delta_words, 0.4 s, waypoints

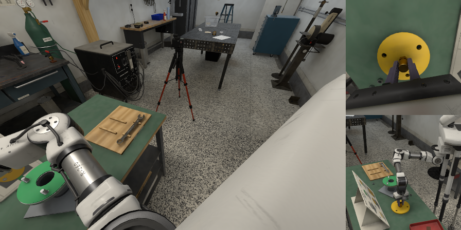R -557 530 -36, 1 100 0, -92 1 38, 24. Base. Camera 574, 0 68 73, 100 0 0

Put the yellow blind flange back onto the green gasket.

R right 43 up 129 away 77 tipaway 0 close 24 B500500500
